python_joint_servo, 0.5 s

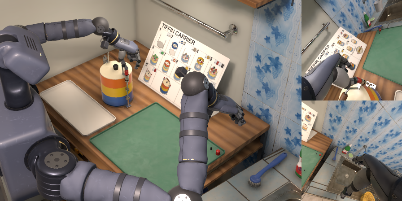R joints 84 46 -53 104 -117 99 -134, 569 -228 392, 0 0 -100, 100 0 0, 96, tips 15 -12 123, 21 106 124, 4 106 125, -13 107 122, -28 104 102. L joints 72 74 -73 92 92 -51 -11, 578 400 216, 5 -3 -100, -90 43 -6, 14, tips 15 -27 124, 15 -67 125, 7 -44 74, -10 -40 66, -21 -39 60. Torso joints 711. Base. Camera -93 -1064 1332, 36 69 -63, 88 -47 -1
right.servo_j([1.471, 0.809, -0.929, 1.820, -2.035, 1.732, -2.332])
right.gripper.move(0.096)
right.move_thumb(0.015, -0.012, 0.123)
right.move_index(0.021, 0.106, 0.124)
right.move_middle(0.004, 0.106, 0.125)
right.move_ring(-0.013, 0.107, 0.122)
right.move_little(-0.028, 0.104, 0.102)
left.servo_j([1.265, 1.287, -1.270, 1.599, 1.611, -0.885, -0.187])
left.gripper.move(0.014)
left.move_thumb(0.015, -0.027, 0.124)
left.move_index(0.015, -0.067, 0.125)
left.move_middle(0.007, -0.044, 0.074)
left.move_ring(-0.010, -0.040, 0.066)
left.move_little(-0.021, -0.039, 0.060)
torso.move(0.711)
base.move(0.000, 0.000, 0.000)

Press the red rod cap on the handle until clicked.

right.servo_j([1.472, 0.801, -0.933, 1.810, -2.039, 1.731, -2.335])
left.servo_j([1.235, 1.277, -1.277, 1.579, 1.613, -0.852, -0.207])
left.gripper.move(0.013)
left.move_thumb(0.015, -0.027, 0.125)
left.move_middle(0.006, -0.043, 0.073)
